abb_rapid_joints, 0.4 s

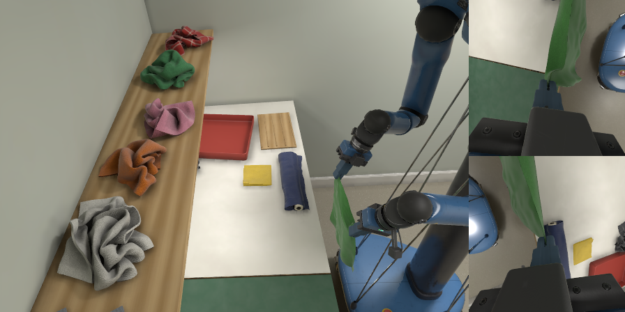R joints -43 -14 135 -13 -98 -53, 352 -29 996, 43 10 -90, 90 0 43, 2. L joints 16 -24 141 24 -96 -103, 354 199 996, 41 -31 -86, -90 0 -44, 2. Torso joints 759. Base. Camera 629 779 1855, 6 -73 -68, -100 -1 -8
T_ROB_R: MoveAbsJ [-43.1,-13.7,135.4,-12.9,-98.3,-52.7], vmax, fine, tool0;
T_ROB_R: g_MoveTo 1.7;
T_ROB_L: MoveAbsJ [16.1,-23.6,140.8,24.4,-96.4,-103.2], vmax, fine, tool0;
T_ROB_L: g_MoveTo 2.1;
Set_torso [758.8];
Set_base [0.0,0.0,0.0];

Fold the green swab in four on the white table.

T_ROB_R: MoveAbsJ [-43.0,-15.7,131.2,-12.4,-92.5,-51.3], vmax, fine, tool0;
T_ROB_R: g_MoveTo 0.2;
T_ROB_L: MoveAbsJ [16.4,-25.2,136.1,24.3,-91.4,-105.8], vmax, fine, tool0;
T_ROB_L: g_MoveTo 5.1;
Set_base [0.1,0.0,0.0];
